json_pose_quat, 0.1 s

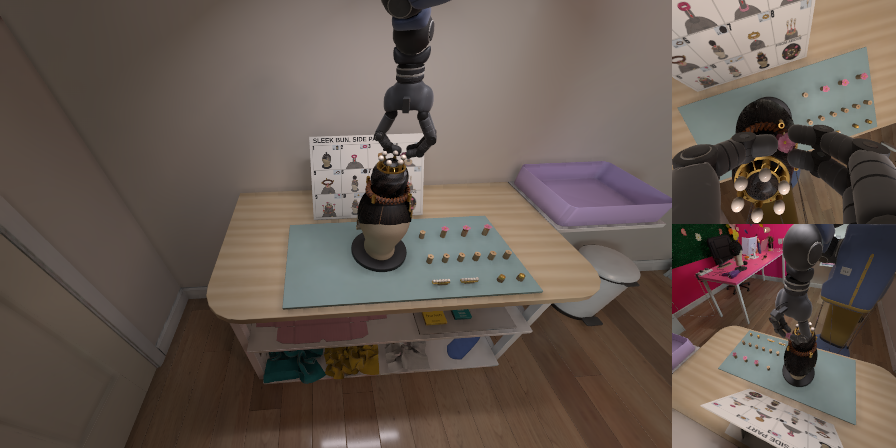R 811 -33 331, 1 -10 -100, -10 -99 9, 10, tips 0 -18 159, 15 14 160, -15 15 160. Base. Camera 139 14 657, 73 15 -66, 20 -98 0
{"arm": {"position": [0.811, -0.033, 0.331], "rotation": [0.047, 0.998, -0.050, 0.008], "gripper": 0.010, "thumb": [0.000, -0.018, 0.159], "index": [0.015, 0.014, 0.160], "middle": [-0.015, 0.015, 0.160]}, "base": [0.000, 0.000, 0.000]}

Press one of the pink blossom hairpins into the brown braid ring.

{"arm": {"position": [0.811, -0.033, 0.332], "gripper": 0.000, "thumb": [0.000, -0.013, 0.157], "index": [0.015, 0.010, 0.159], "middle": [-0.015, 0.011, 0.158]}}
